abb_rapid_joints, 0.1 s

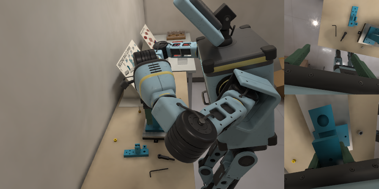R joints 98 26 -100 116 -98 80 0, 360 -70 136, 0 0 -100, -100 0 0, 40. L joints 125 59 -84 124 -64 105 -112, 330 259 383, -2 1 -100, -1 -100 -1, 110. Torso joints 500. Base. Camera 223 896 851, 18 -84 -52, -98 -14 -11
T_ROB_R: MoveAbsJ [98.4,26.4,-100.4,115.5,-98.1,80.4,0.2], vmax, fine, tool0;
T_ROB_R: g_MoveTo 40.0;
T_ROB_L: MoveAbsJ [125.1,58.8,-84.1,123.6,-64.2,105.2,-111.8], vmax, fine, tool0;
T_ROB_L: g_MoveTo 110.0;
Set_torso [499.8];
Set_base [0.0,0.0,0.0];

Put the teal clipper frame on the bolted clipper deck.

T_ROB_R: MoveAbsJ [98.6,26.4,-100.2,115.6,-97.8,80.6,0.2], vmax, fine, tool0;
T_ROB_R: g_MoveTo 30.0;
T_ROB_L: MoveAbsJ [125.1,58.9,-84.1,123.6,-64.3,105.1,-111.8], vmax, fine, tool0;
Set_base [-0.1,0.0,0.0];
